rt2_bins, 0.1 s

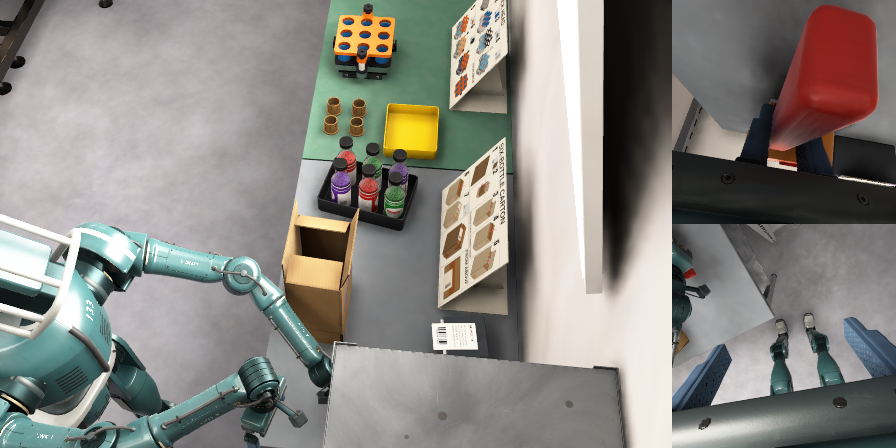R 553 -1 1233, -1 -1 -100, 1 -100 1, 110. L 719 260 892, 67 18 -72, -26 96 -1, 22. Base. Camera 914 -475 2703, -23 54 -81, 93 36 -2

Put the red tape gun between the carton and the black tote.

0 128 128 128 128 128 128 0 125 123 142 128 128 128 255 128 128 128
